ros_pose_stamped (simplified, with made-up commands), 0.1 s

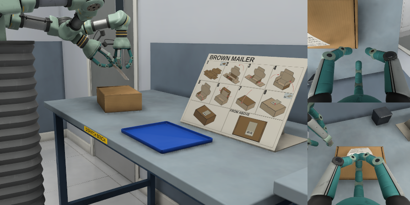R 564 51 1011, 78 -14 -61, -45 -80 -39, 0, tips 0 -7 146, 6 2 146, -7 4 145. L 666 166 984, 0 0 -100, -34 94 0, 37, tips 0 27 147, 23 -13 146, -23 -14 146. Base. Camera 38 -1388 1125, 46 87 -20, 89 -46 0
right_pose: {position: {x: 0.5639, y: 0.0513, z: 1.0112}, orientation: {x: -0.844, y: 0.306, z: -0.434, w: 0.076}}
right_gripper: {position: 0.0000}
right_thumb: {thumb_x: 0.0000, thumb_y: -0.0070, thumb_z: 0.1460}
right_index: {index_x: 0.0064, index_y: 0.0022, index_z: 0.1463}
right_middle: {middle_x: -0.0068, middle_y: 0.0043, middle_z: 0.1455}
left_pose: {position: {x: 0.6656, y: 0.1658, z: 0.9837}, orientation: {x: 0.173, y: -0.985, z: 0.001, w: 0.001}}
left_gripper: {position: 0.0375}
left_thumb: {thumb_x: 0.0000, thumb_y: 0.0267, thumb_z: 0.1465}
left_index: {index_x: 0.0233, index_y: -0.0135, index_z: 0.1465}
left_middle: {middle_x: -0.0229, middle_y: -0.0135, middle_z: 0.1463}
base: {forward: 0.0000, left: 0.0000, turn_left: 0.000}

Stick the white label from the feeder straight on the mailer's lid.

right_pose: {position: {x: 0.5641, y: 0.0511, z: 1.0049}, orientation: {x: -0.844, y: 0.306, z: -0.434, w: 0.076}}
right_thumb: {thumb_x: 0.0000, thumb_y: 0.0012, thumb_z: 0.1418}
right_index: {index_x: -0.0058, index_y: -0.0030, index_z: 0.1391}
right_middle: {middle_x: 0.0026, middle_y: -0.0019, middle_z: 0.1402}
left_pose: {position: {x: 0.6641, y: 0.1579, z: 0.9797}, orientation: {x: 0.173, y: -0.985, z: 0.001, w: 0.001}}
left_gripper: {position: 0.0383}
left_index: {index_x: 0.0239, index_y: -0.0134, index_z: 0.1463}
left_middle: {middle_x: -0.0231, middle_y: -0.0137, middle_z: 0.1463}
base: {forward: 0.0001, left: 0.0000, turn_left: 0.000}
